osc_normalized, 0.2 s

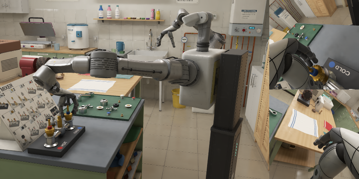R 446 -400 1238, 0 0 -100, 100 0 0, 104, tips 9 -10 133, 25 112 135, 7 113 135, -11 113 131. L 557 485 975, 0 0 -100, 15 99 0, 47, tips 13 -19 134, 26 -83 136, 7 -83 135, -11 -43 71. Base. Camera -352 1361 1464, 49 -82 -28, -86 -52 2

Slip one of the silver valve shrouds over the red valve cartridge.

[0.000, 0.002, 0.001, 0.000, 0.000, 0.000, -1.00, 0.000, 0.000, 0.000, 0.000, 0.000, 0.000, 0.000, 0.000, 0.000, 0.000, 0.000, 0.000, 0.011, -0.012, 0.164, -0.001, 0.001, -0.021, -0.11, -0.003, 0.022, 0.000, 0.000, -0.024, -0.004, 0.000, -0.024, -0.004, 0.000, 0.000, 0.000, 0.000, 0.000, 0.000]
